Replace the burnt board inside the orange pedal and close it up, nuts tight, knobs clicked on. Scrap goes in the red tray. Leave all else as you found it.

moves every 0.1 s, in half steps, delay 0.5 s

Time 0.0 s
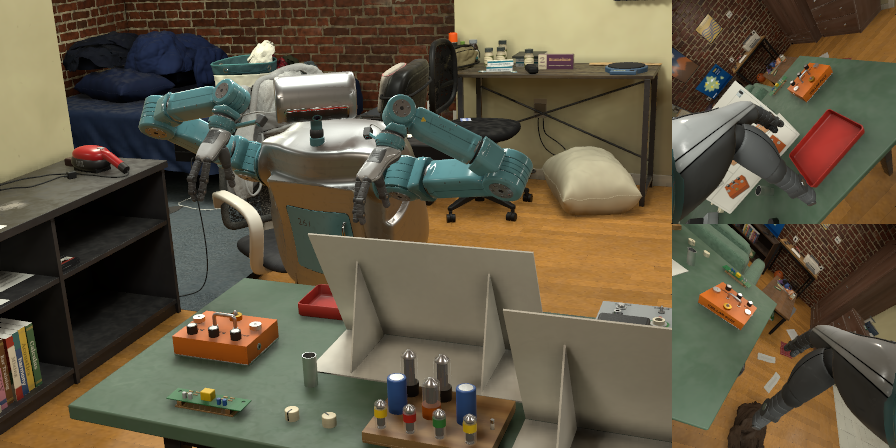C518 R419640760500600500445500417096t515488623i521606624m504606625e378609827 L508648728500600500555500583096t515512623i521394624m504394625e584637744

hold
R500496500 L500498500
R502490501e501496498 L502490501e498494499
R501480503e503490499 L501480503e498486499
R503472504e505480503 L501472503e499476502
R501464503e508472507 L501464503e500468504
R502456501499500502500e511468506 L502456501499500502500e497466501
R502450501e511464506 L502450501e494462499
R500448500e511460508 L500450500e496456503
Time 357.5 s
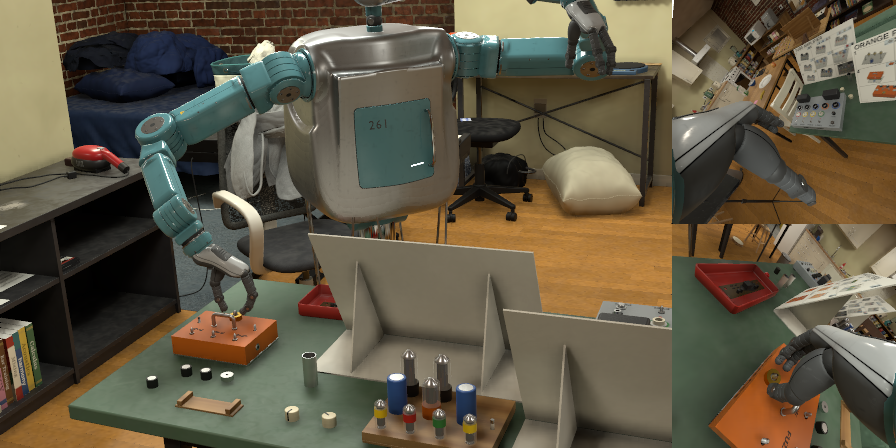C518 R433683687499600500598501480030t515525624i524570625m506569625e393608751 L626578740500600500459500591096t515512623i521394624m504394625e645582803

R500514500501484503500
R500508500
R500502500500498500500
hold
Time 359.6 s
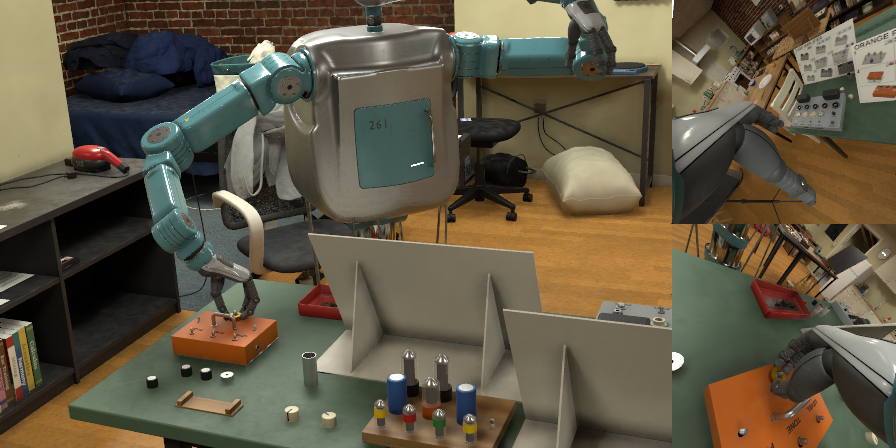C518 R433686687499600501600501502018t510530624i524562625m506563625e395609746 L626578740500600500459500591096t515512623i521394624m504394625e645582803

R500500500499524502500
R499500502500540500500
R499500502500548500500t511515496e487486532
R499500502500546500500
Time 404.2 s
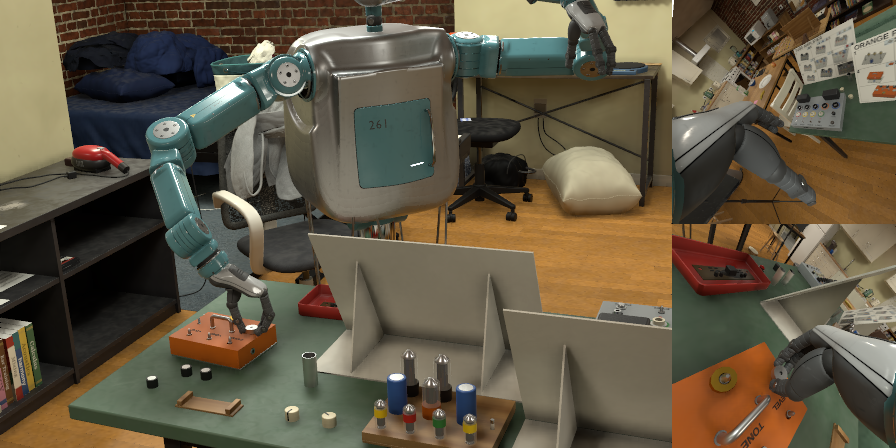C518 R443686667498600501594502466017t514531624i524564625m506563625e399600730 L626578740500600500459500591096t515512623i521394624m504394625e645582803

R499500502500532500500
R499500502501534498500
R499500502501536498500
R500500500500536500500
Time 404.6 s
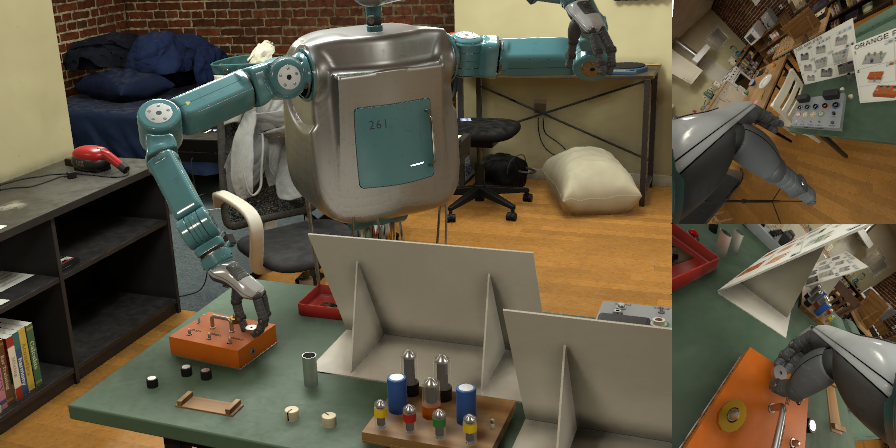C518 R443686667499600500576501434017t515531624i524564625m506563625e397594731 L626578740500600500459500591096t515512623i521394624m504394625e645582803

R500500500499538502500t502508498i499495499m500496499e497518514
R500500500500538500500t502509498i499494499
R500500500498538499500t502510497i499494498
R501500498499560502500i499493498m500495498e503548520
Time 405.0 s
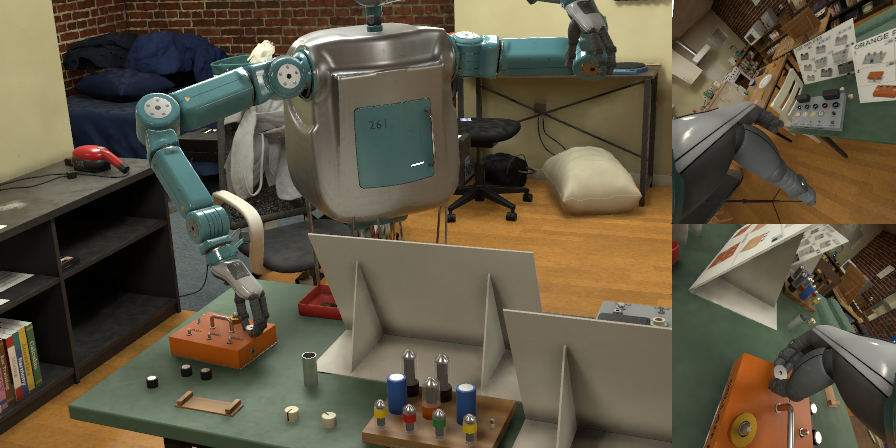C518 R443686667499600501558501418018t515531624i524564625m506564625e396593732 L626578740500600500459500591096t515512623i521394624m504394625e645582803

R500500500500588500500t502510497
R500500500498604499500t502511497
R500500500499604502500
R500498500499572502500
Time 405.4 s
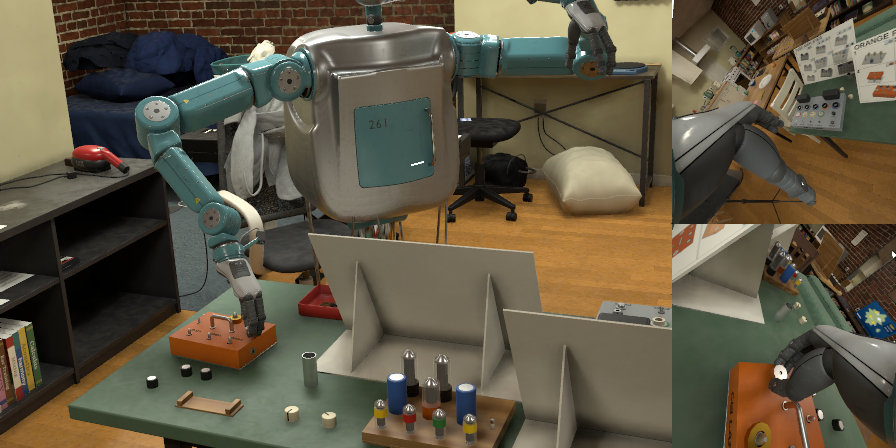C518 R443686668500600501537501407018t515531624i524564625m507564625e396595734 L626578740500600500459500591096t515512623i521394624m504394625e645582803

Rt501509498i499495499m499497499
R500500500500506500500t501508498m499498499
hold
Rt501507498i499496498
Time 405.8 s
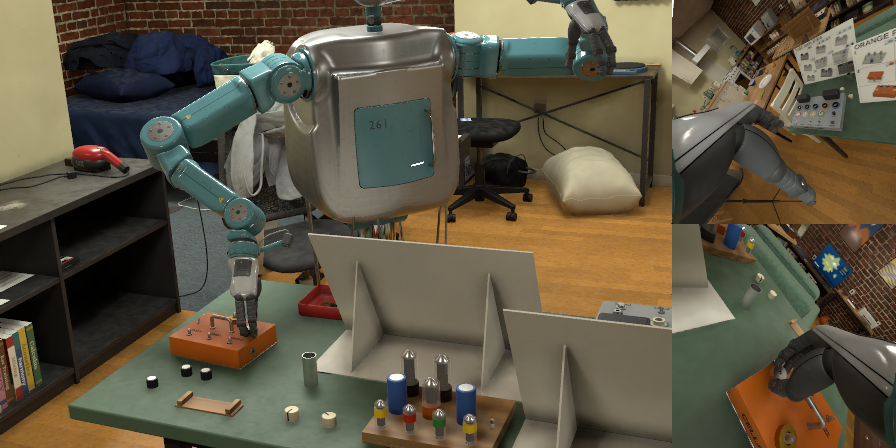C518 R443686668500600500470500405017t515531624i524563625m507563625e402616739 L626578740500600500459500591096t515512623i521394624m504394625e645582803

R500498500502498501500t501503500i500498500m500499500
R500498500502496501500t500499500i500501500m501500500
R500492500500494500500t500499500i500501500m500501500
R500486500500490500500t500498500i500502500m500502500
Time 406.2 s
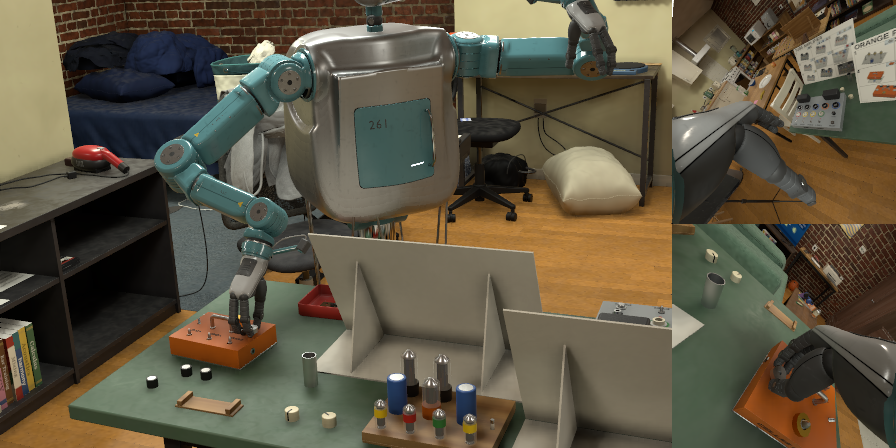C518 R444686668500600500450500414017t515531624i524564625m506563625e404620739 L626578740500600500459500591096t515512623i521394624m504394625e645582803

R500484500500478500500t500498500i500502500m500503500
R500484500500466500500t500496500i500504500m500505500
R500490500500440500500
R500496500501412498500t500497500
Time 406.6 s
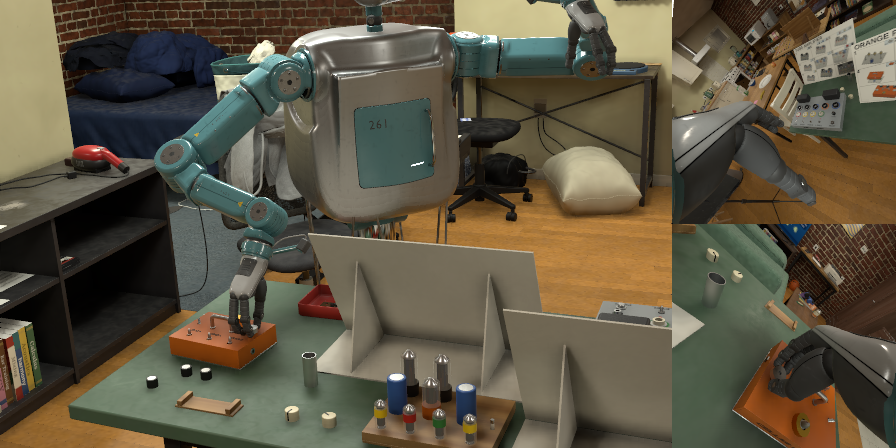C518 R444686668499600501451500413020t515530625i524565626m506563625e404619738 L626578740500600500459500591096t515512623i521394624m504394625e645582803

R500500500501408498500
R500500500501420498500
R500500500501430498500
R498498499501440498500e502460480
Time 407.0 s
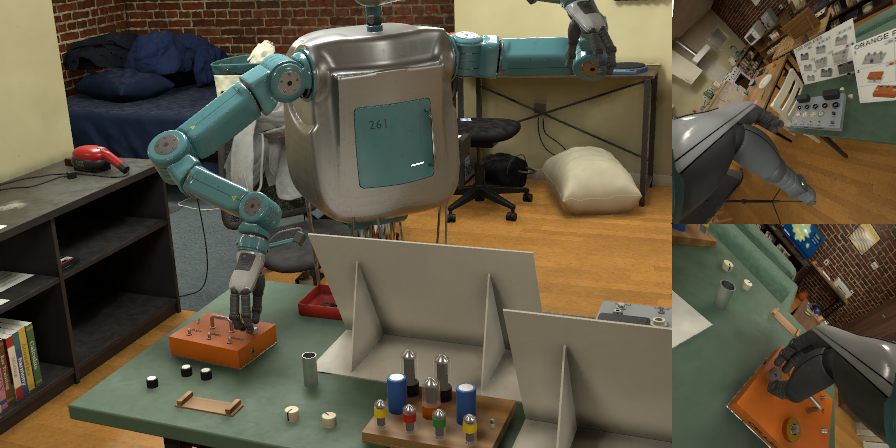C518 R444683667499600500470500405026t515527625i524568626m506567625e398609738 L626578740500600500459500591096t515512623i521394624m504394625e645582803

R496498498500454500500
R496498498500462500500
R499502502500464500500
R498500499500464500500
